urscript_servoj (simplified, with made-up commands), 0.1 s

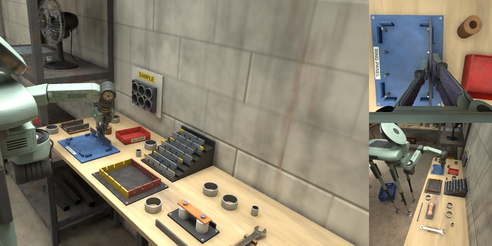R joints -84 109 80 110 87 101 -116, 627 275 56, 0 34 -94, 100 0 0, 6. Torso joints 574. Camera -44 -997 697, 65 67 -37, 74 -67 7
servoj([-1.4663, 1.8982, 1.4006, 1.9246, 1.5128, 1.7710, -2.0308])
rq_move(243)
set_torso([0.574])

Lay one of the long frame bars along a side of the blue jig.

servoj([-1.4662, 1.8978, 1.4004, 1.9250, 1.5136, 1.7699, -2.0284])
rq_move(255)
